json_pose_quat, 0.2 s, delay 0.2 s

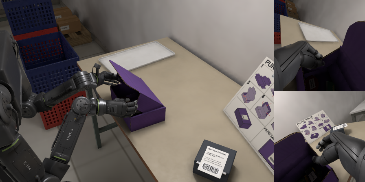R 503 -45 162, 79 50 -36, 56 -83 7, 24, tips 13 21 104, 18 57 106, 3 57 106, -10 58 102, -23 60 92. L 517 189 121, 91 -15 -38, -7 -97 21, 0, tips 13 -33 105, 19 -44 106, 4 -47 106, -10 -41 102, -23 -39 92. Base. Camera 278 -790 802, 25 76 -60, 94 -34 -3
{"right": {"position": [0.503, -0.045, 0.162], "rotation": [0.137, -0.782, -0.261, -0.549], "gripper": 0.024, "thumb": [0.013, 0.021, 0.104], "index": [0.018, 0.057, 0.106], "middle": [0.003, 0.057, 0.106], "ring": [-0.010, 0.058, 0.102], "little": [-0.023, 0.060, 0.092]}, "left": {"position": [0.517, 0.189, 0.121], "rotation": [0.109, 0.829, 0.029, 0.548], "gripper": 0.000, "thumb": [0.013, -0.033, 0.105], "index": [0.019, -0.044, 0.106], "middle": [0.004, -0.047, 0.106], "ring": [-0.010, -0.041, 0.102], "little": [-0.023, -0.039, 0.092]}, "base": [0.000, 0.000, 0.000]}

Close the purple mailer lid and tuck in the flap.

{"right": {"position": [0.501, -0.056, 0.184], "rotation": [0.084, -0.718, -0.408, -0.558], "thumb": [0.013, 0.020, 0.104], "index": [0.018, 0.058, 0.106], "middle": [0.003, 0.057, 0.105], "ring": [-0.010, 0.059, 0.102]}, "left": {"position": [0.517, 0.188, 0.121], "rotation": [0.110, 0.830, 0.028, 0.547], "thumb": [0.018, -0.046, 0.101], "index": [0.017, -0.035, 0.103], "middle": [0.003, -0.042, 0.104]}}
